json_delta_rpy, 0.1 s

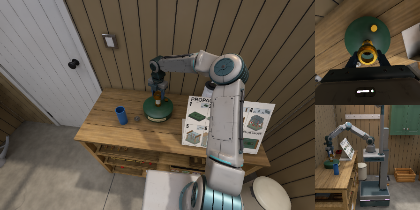R 601 215 959, 1 0 -100, -45 -89 0, 56. Base. Head 6 49. Camera 2 158 1552, 66 7 -75, 10 -100 0

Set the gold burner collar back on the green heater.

{"arm": {"position": {"x": 0.2, "y": 0.0, "z": -6.4}, "grip": 0.42}}
